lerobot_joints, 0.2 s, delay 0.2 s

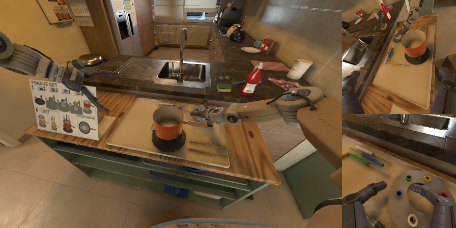R joints 81 37 -127 74 2 -26 -156, 633 -325 49, 81 8 -57, 10 -100 0, 49, tips 0 -35 138, 0 31 134. L joints 101 24 -85 49 -66 39 114, 566 124 318, 17 -76 -63, -93 9 -35, 126, tips 0 92 134, 0 -92 135. Torso joints 535. Base. Head -13 44. Camera 101 -20 588, 70 -17 -69, -23 -97 0
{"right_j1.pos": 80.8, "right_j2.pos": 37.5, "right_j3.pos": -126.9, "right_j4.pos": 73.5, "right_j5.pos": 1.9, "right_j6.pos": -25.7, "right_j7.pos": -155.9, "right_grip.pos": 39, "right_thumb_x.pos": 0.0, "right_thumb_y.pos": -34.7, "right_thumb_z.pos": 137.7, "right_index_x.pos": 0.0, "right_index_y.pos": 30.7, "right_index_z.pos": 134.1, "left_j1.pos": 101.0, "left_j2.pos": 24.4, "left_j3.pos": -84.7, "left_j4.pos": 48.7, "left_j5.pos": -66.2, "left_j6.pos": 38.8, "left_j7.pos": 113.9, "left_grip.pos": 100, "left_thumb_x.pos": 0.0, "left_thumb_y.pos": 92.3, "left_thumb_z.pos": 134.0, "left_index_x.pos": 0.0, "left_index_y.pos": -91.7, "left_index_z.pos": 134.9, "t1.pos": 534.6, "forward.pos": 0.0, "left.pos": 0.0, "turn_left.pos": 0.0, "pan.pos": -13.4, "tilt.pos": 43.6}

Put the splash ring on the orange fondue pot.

{"right_j1.pos": 80.1, "right_j2.pos": 37.2, "right_j3.pos": -126.9, "right_j4.pos": 72.9, "right_j5.pos": 2.5, "right_j6.pos": -25.6, "right_j7.pos": -155.9, "right_grip.pos": 43, "right_thumb_x.pos": 0.0, "right_thumb_y.pos": -36.3, "right_thumb_z.pos": 134.6, "right_index_x.pos": 0.0, "right_index_y.pos": 35.0, "right_index_z.pos": 135.0, "left_j1.pos": 101.0, "left_j2.pos": 24.4, "left_j3.pos": -84.7, "left_j4.pos": 48.6, "left_j5.pos": -66.2, "left_j6.pos": 38.9, "left_j7.pos": 113.9, "left_grip.pos": 100, "left_thumb_x.pos": 0.0, "left_thumb_y.pos": 92.3, "left_thumb_z.pos": 134.0, "left_index_x.pos": 0.0, "left_index_y.pos": -91.7, "left_index_z.pos": 135.0, "t1.pos": 534.6, "forward.pos": 0.0, "left.pos": 0.1, "turn_left.pos": 0.0, "pan.pos": -13.4, "tilt.pos": 43.6}
